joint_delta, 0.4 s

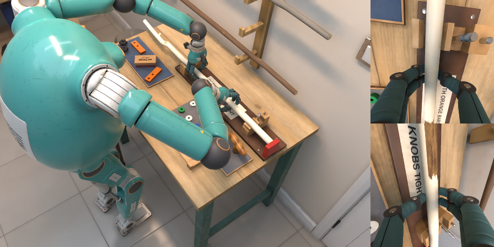R joints 34 62 -47 119 18 -73 74, 486 -303 807, 64 -15 -76, 75 -9 65, 20, tips 0 -19 145, 12 18 146, -12 18 146. L joints 96 8 -98 48 -81 67 52, 519 -71 793, 3 0 -100, 99 -12 3, 8, tips 0 13 146, 12 -12 147, -12 -12 147. Torso joints 476. Base. Camera -255 -813 1849, 41 44 -80, 72 -69 0

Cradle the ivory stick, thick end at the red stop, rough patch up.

R491512504499502514499485t500510497i500492497m500491497 L497480501476501502495503t500501500i500499500m500498500
